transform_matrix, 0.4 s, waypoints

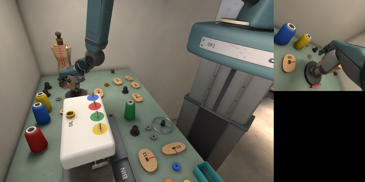R 353 -529 106, 3 -24 -97, 56 -80 22, 35, tips 15 12 124, 15 81 125, 6 43 74. Base. Camera 514 99 478, -59 -60 -54, -74 67 7
matrix: 0.831 0.556 0.032 0.353 0.546 -0.802 -0.244 -0.529 -0.110 0.221 -0.969 0.106; gripper: 0.035; thumb: 0.015 0.012 0.124; index: 0.015 0.081 0.125; middle: 0.006 0.043 0.074
base: 0.000 0.000 0.000

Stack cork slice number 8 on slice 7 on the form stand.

matrix: 0.920 0.112 0.376 0.384 0.132 -0.991 -0.029 -0.492 0.370 0.076 -0.926 0.056; middle: 0.006 0.044 0.073
